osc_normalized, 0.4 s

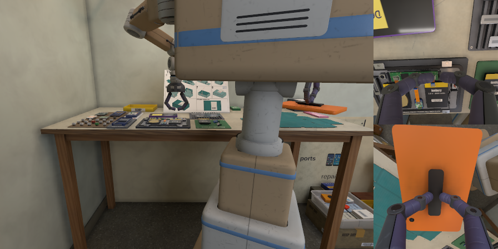R 333 -165 939, 0 0 -100, -87 50 0, 10, tips 0 -13 144, 0 14 145. L 326 421 850, 1 0 -100, 40 -92 0, 8, tips 0 15 128, 0 -10 128. Base. Camera -551 -9 1029, 89 38 -25, 39 -92 1

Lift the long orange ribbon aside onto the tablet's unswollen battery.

[0.000, 0.000, 0.000, 0.000, 0.000, 0.000, 1.00, 0.000, 0.000, 0.000, 0.000, 0.000, 0.000, -0.385, 0.130, -0.066, 0.000, 0.000, 0.000, 0.79, 0.000, -0.012, -0.001, 0.000, -0.019, 0.003, 0.000, 0.000, 0.000]
